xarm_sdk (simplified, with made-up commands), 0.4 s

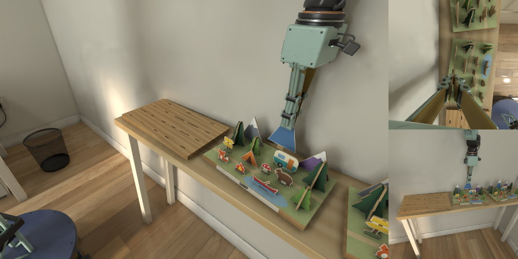R 1004 294 907, 0 0 -100, -60 -80 0, 2. Camera 844 -232 1184, -18 82 -54, 98 21 0
arm.set_servo_cartesian([1003.7, 294.0, 906.6, -179.8, 0.1, -36.6])
arm.set_gripper_position(12)

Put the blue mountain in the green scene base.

arm.set_servo_cartesian([1003.2, 294.2, 899.7, -179.7, 0.0, -36.7])
arm.set_gripper_position(0)
